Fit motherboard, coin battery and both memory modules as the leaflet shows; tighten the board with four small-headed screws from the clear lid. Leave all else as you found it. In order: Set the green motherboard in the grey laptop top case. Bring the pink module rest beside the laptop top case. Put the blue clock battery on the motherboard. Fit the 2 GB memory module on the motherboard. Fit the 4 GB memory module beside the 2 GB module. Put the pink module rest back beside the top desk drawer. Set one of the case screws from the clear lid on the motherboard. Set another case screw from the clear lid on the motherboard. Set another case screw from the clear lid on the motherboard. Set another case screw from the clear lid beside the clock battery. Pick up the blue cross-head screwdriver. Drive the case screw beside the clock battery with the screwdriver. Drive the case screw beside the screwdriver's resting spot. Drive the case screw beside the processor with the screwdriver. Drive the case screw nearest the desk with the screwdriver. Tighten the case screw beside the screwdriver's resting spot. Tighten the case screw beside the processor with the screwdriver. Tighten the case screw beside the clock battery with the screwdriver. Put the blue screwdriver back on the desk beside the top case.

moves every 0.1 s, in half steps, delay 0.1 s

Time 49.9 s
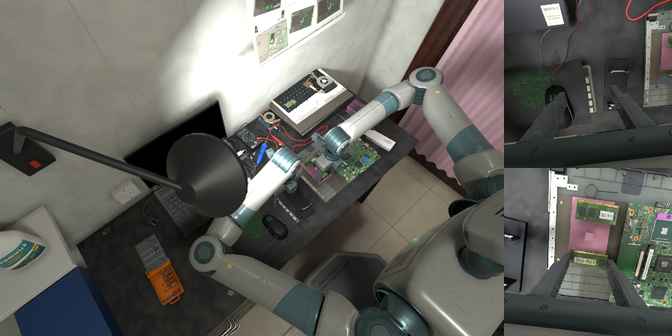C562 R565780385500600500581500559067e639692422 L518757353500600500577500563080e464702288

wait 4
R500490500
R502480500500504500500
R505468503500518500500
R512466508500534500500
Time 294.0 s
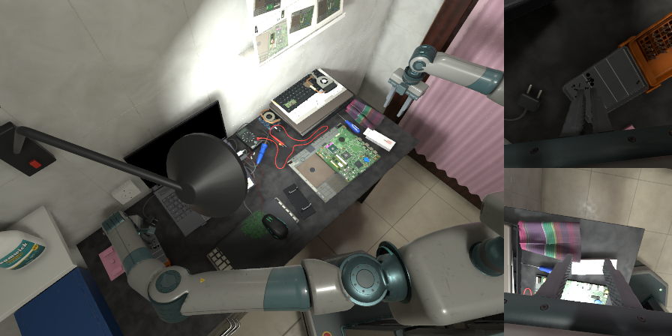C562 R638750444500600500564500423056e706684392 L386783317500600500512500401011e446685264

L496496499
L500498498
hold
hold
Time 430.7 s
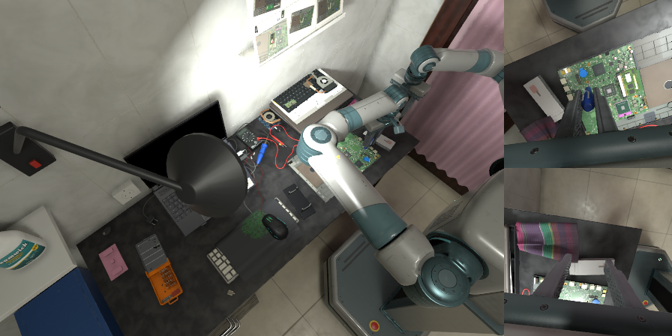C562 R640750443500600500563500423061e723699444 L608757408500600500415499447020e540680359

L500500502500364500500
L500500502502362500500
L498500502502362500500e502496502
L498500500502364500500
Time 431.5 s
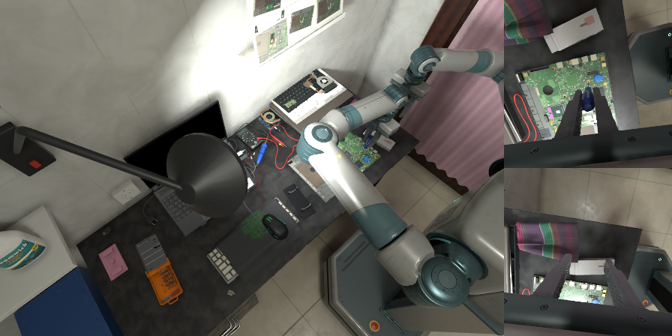C562 R640750443500600500563500423061e723699444 L608757409500600500564500423020e540678359

L495500497500364502500e502490500
L495500497500364502500
L495500497500364502500
L497500494500364502500
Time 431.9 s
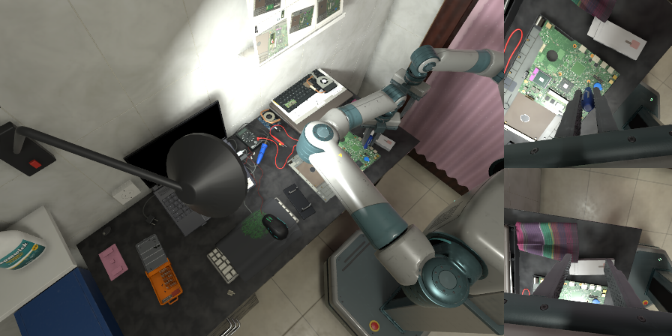C562 R640750443500600500563500423061e723699444 L607757409500600500600500497020e540676359

L497500494500364502500e500494500
L497500492500364500500
L499500492500364500500e502486500
L499500492500364500500
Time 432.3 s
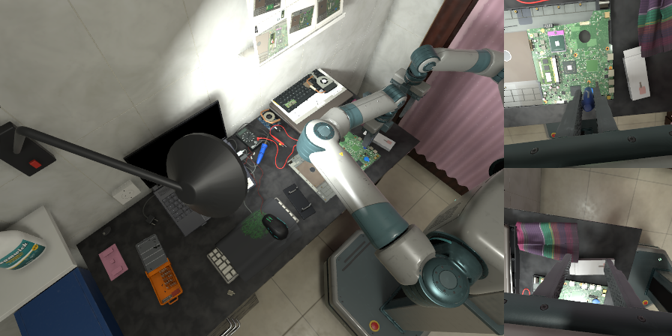C562 R640750444500600500563500423061e723699444 L607757409500600500568500573020e540674359

L501500494500370502500
L501502496498440502500
L500504498498532500500
L498504500500602500500e500514502
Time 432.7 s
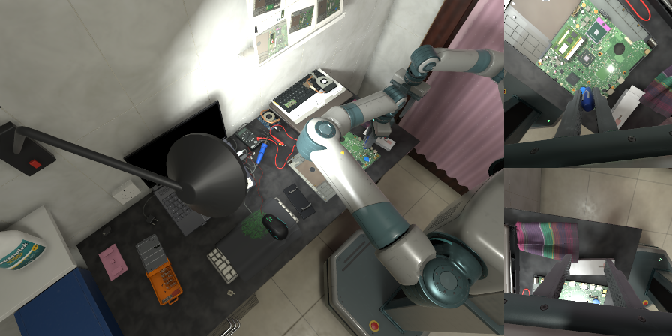C562 R640750443500600500563500423061e723699444 L607757408499600500503500600020e540672359

L498504500500630500500
L500504500500636500500
L500504500500638500500
L500504500498638500500e503516504
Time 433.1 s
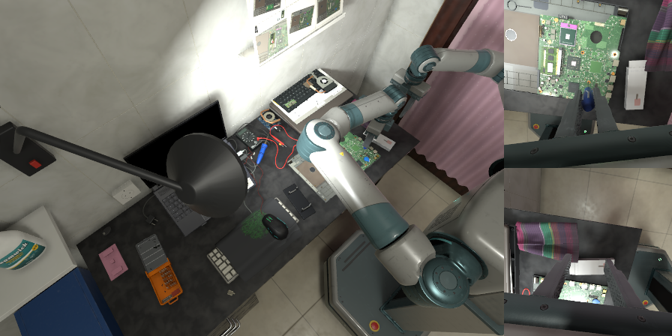C562 R640750443500600500563500423061e723699444 L607757409500600501566500575020e539674359

L502504500500638500500
L502504500500638500500
L502504500500638502500e505512503
L502504500500638502500
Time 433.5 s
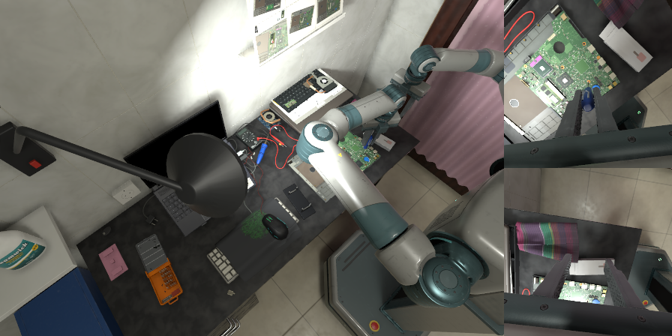C562 R640750443500600500563500423061e723698444 L607757409501600500600499500020e539676359

L502504498500638500500e505508503
L502504498502638500500
L502504498502636500500
L504504497502636500500
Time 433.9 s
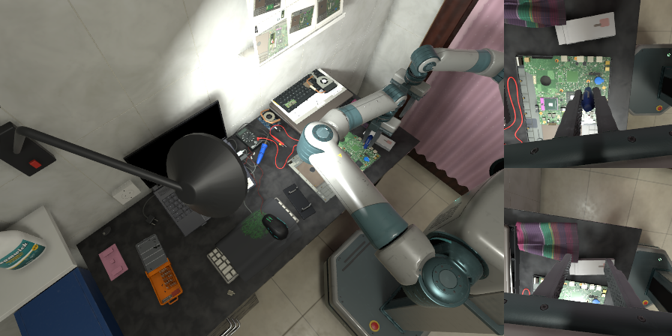C562 R640750443500600500563500423061e723698444 L608757409501600499566499425020e540677359

L503504495502636500500e502508502
L501504496502638500500
L501504496502638500500
L499504496502636498500
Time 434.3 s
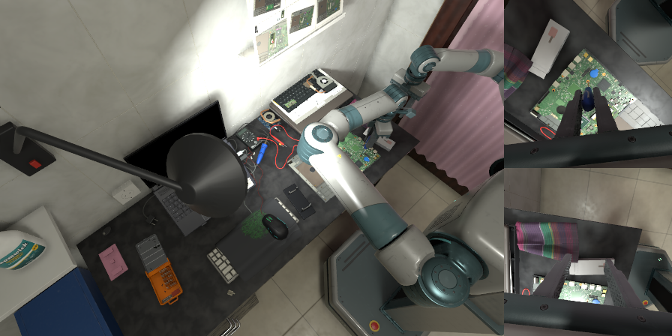C562 R640750443500600500563500423061e723699444 L608757409500600499487499401020e540678359

L499504496500636498500e500508500
L499504496502636498500
L499504496502636500500
L499504496502636498500e498506498
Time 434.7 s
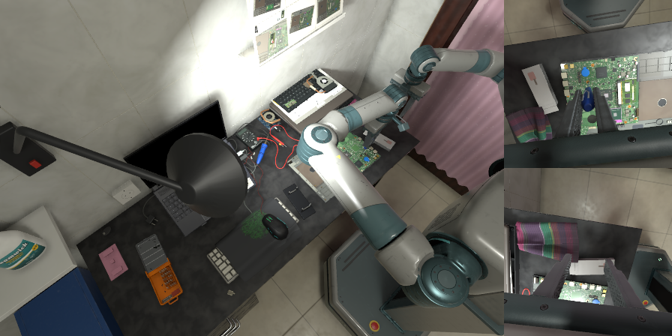C562 R640750443500600500563500423061e723699444 L608757408500600499417499445020e540679359

Re498498500 L497504496500636498500
L497504496500636498500
L497504496500606498500
L499504496500562500500
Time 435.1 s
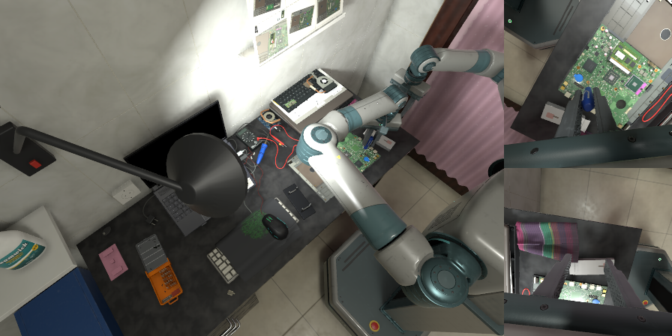C562 R640750443500600500563500423061e723699444 L608757408500600499403500526020e539679359

hold
hold
hold
L500504498500490498500
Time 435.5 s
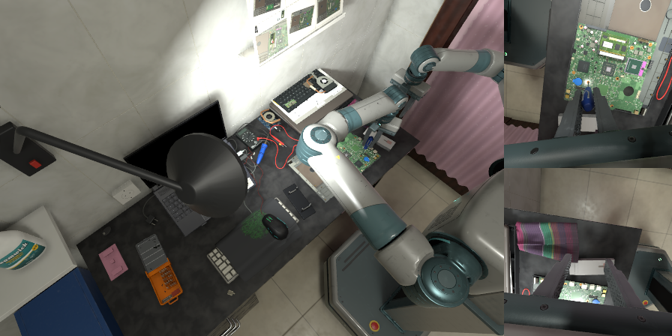C562 R640750443500600500563500423061e723699444 L607757408499600500414499551020e539679359

L502502498500452498500
L502500498500406498500
L504500499500376500500
L504500499500364500500e505498503
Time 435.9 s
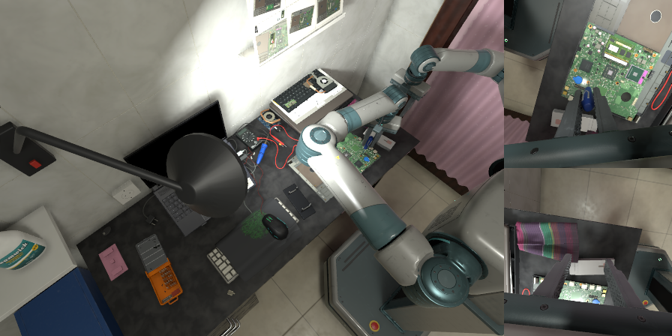C562 R640750443500600500563500423061e723699444 L607757408500600500404500528020e539680359

L504500499500362500500
L504500499502362500500
L502500502502364500500e502500502
L502500502502364500500
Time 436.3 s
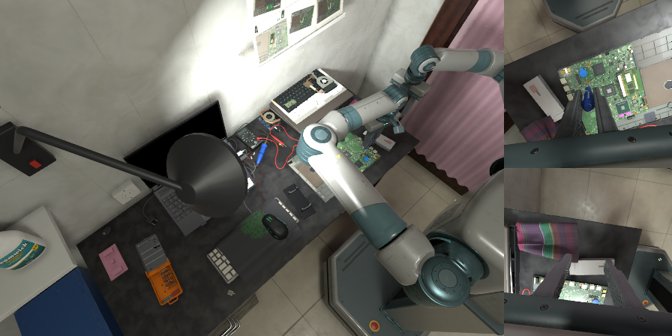C562 R640750443500600500563500423061e723698444 L608757408500600499415500447020e539679359

L500500502500364500500e504494501
L500500502502364500500
L500500502502364500500
L498500502502364500500
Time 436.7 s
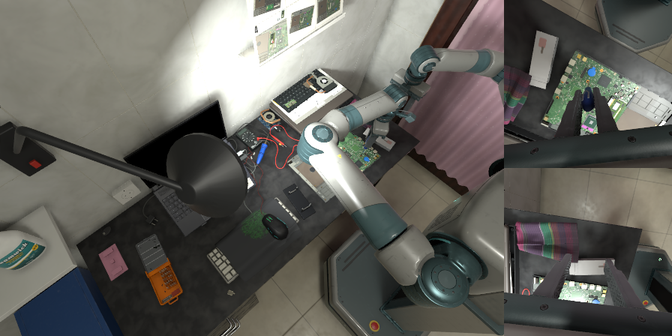C562 R640750443500600500563500423061e723699444 L608757409500600499484499401020e540678359

L498500502502364500500e500494500
L496500501502364500500
L496500501502362500500
L496500499502362500500
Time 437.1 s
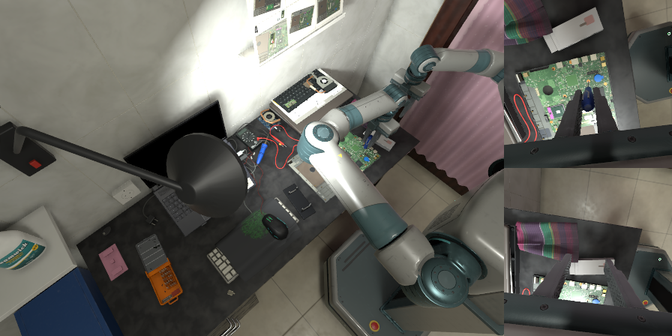C562 R640750443500600500563500423061e723699444 L608757409500600500563500423020e540677359

L496500499502364502500e500494500
L495500497500364502500
L497500496500364502500e504486501
L497500494500364502500
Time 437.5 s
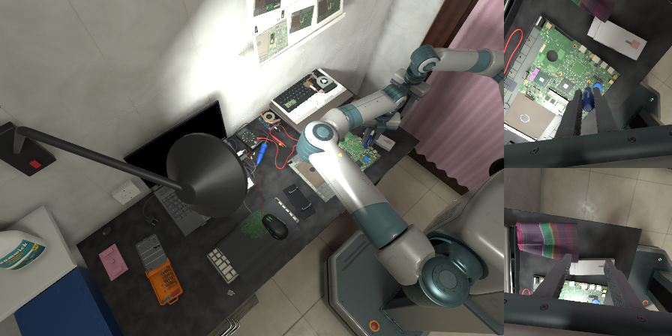C562 R640750444500600500563500423061e723698444 L607757409500600500600500497020e540676359

L497500494500364502500
L497500494500364500500e502490500
L499500494500364500500
L499500494500364500500
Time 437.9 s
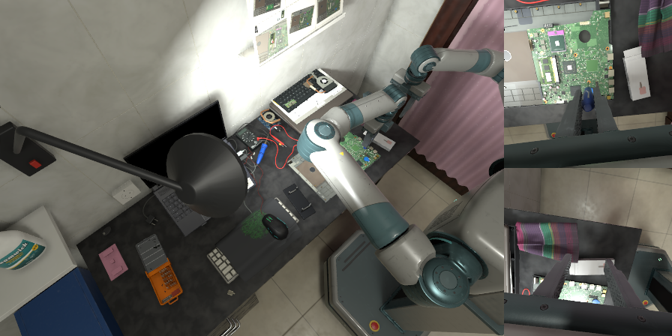C562 R640750443500600500563500423061e723699444 L607757409500600500568500573020e540674359

L501500494500370502500
L501502494500440500500
L499504496500532500500e500508502
L500504498500602500500
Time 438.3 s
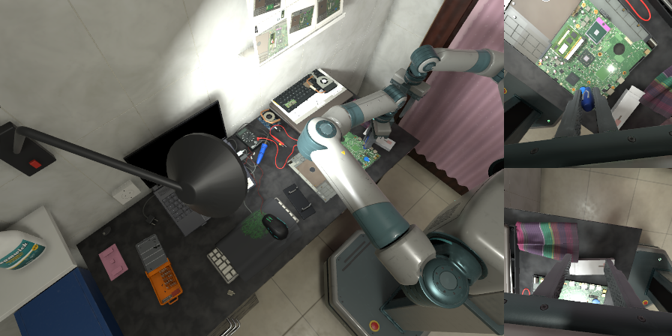C562 R640750443500600500563500423061e723699444 L607757408499600500502500600020e540672359

L500504500500630500500
L500504500498636500500e500518502
L500504502498638500500
L500504500500638500500
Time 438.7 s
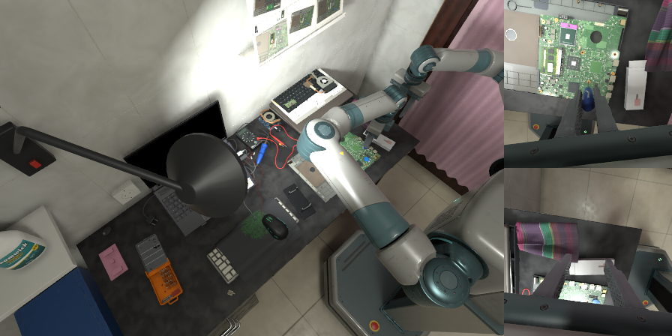C562 R640750443500600500563500423061e723698444 L607757409499600500566500575020e540674359

L500504500500638500500e502510502
L502504500500638500500
L502504500500638500500
L502504500500638500500
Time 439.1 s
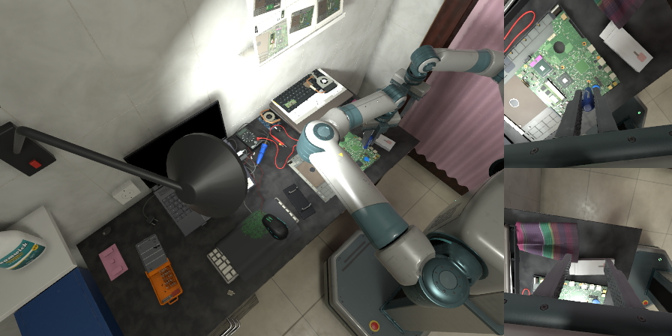C562 R640750443500600500563500423061e723699444 L607757409500600500600500501020e540675359

L502504498502638500500e500514502
L502504498502638500500
L504504497502638500500
L504504497502638500500e505510503
